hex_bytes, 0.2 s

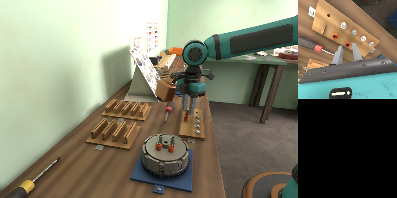R 161 313 630, 0 100 0, 52 0 -85, 28. Camera 371, 0 39 92, 100 -1 0

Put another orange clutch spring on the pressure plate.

7D3803865800800800BF3
